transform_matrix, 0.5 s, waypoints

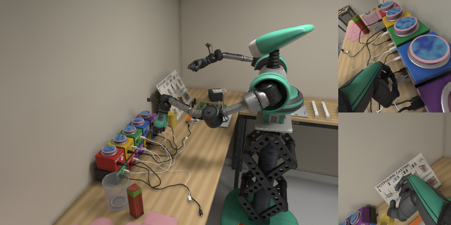R 552 -243 361, 51 72 -47, 76 -63 -16, 16, tips 17 25 107, 17 69 108, 7 44 74, -10 40 66, -21 39 60. L 634 219 93, 25 -23 -94, 6 -97 25, 0, tips 17 -38 106, 20 -53 108, 7 -45 63, -10 -43 56, -22 -42 50. Base. Camera 49 1494 895, 33 -84 -43, -94 -35 -4
right matrix: 0.418 0.755 0.505 0.552 0.272 -0.635 0.724 -0.243 0.867 -0.165 -0.470 0.361; gripper: 0.016; thumb: 0.017 0.025 0.107; index: 0.017 0.069 0.108; middle: 0.007 0.044 0.074; ring: -0.010 0.040 0.066; little: -0.021 0.039 0.060
left matrix: 0.967 0.056 0.247 0.634 0.116 -0.965 -0.234 0.219 0.225 0.255 -0.940 0.093; gripper: 0.000; thumb: 0.017 -0.038 0.106; index: 0.020 -0.053 0.108; middle: 0.007 -0.045 0.063; ring: -0.010 -0.043 0.056; little: -0.022 -0.042 0.050
base: 0.000 0.000 0.000

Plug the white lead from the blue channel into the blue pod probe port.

right matrix: 0.417 0.755 0.505 0.551 0.272 -0.635 0.723 -0.243 0.867 -0.164 -0.470 0.361; little: -0.021 0.039 0.059
left matrix: 0.967 0.056 0.247 0.641 0.115 -0.966 -0.234 0.220 0.225 0.254 -0.940 0.096; thumb: 0.019 -0.045 0.102; index: 0.020 -0.047 0.104; middle: 0.007 -0.045 0.064; ring: -0.010 -0.043 0.055
